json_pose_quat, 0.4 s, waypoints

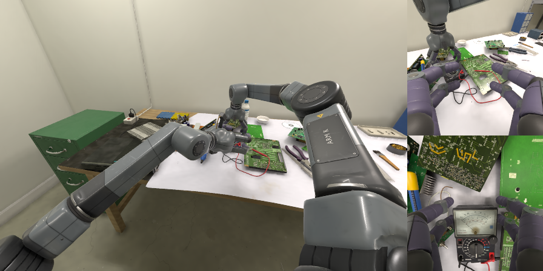R 720 -654 38, 15 -14 -98, -70 -72 0, 87, tips 22 -53 176, 22 53 176, -22 55 176, -22 -55 176. L 504 -461 177, 21 -92 -33, -98 -22 -1, 63, tips 22 41 167, 22 -41 168, -22 -42 168, -22 42 168. Camera 126 -50 505, 72 -47 -51, -55 -84 0
{"right": {"position": [0.720, -0.654, 0.038], "rotation": [0.038, 0.922, -0.374, 0.094], "gripper": 0.087, "thumb": [0.022, -0.053, 0.176], "index": [0.022, 0.053, 0.176], "middle": [-0.022, 0.055, 0.176], "ring": [-0.022, -0.055, 0.176]}, "left": {"position": [0.504, -0.461, 0.177], "rotation": [0.360, 0.636, -0.511, 0.453], "gripper": 0.063, "thumb": [0.022, 0.041, 0.167], "index": [0.022, -0.041, 0.168], "middle": [-0.022, -0.042, 0.168], "ring": [-0.022, 0.042, 0.168]}}

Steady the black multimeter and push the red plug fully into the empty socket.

{"right": {"position": [0.738, -0.672, 0.038], "rotation": [0.039, 0.921, -0.374, 0.097], "gripper": 0.088, "middle": [-0.022, 0.010, 0.167], "ring": [-0.022, -0.010, 0.167]}, "left": {"position": [0.498, -0.436, 0.189], "rotation": [0.359, 0.639, -0.512, 0.448], "thumb": [0.022, 0.042, 0.168]}}
